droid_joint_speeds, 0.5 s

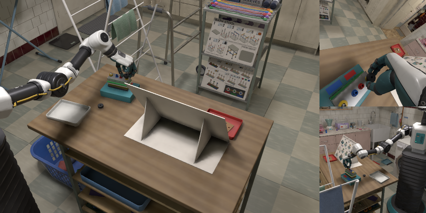R joints 63 17 36 -26 -84 68, 618 -504 130, 0 1 -100, 13 -99 -1, 21, tips 14 28 125, 24 63 125, 6 65 125, -10 42 59, -22 41 53. Torso joints 360. Base. Camera -612 -786 993, 76 7 -65, 9 -100 -1

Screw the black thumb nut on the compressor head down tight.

[-0.28, 0.10, 0.56, 0.34, 0.06, -0.65, 0.67, 0.001, -0.011, 0.001, 0.000, 0.014, 0.002, 0.000, 0.014, 0.002, 0.000, 0.000, 0.004, -0.001, 0.000, 0.004, 0.000, 0.000, 0.000, 0.000]
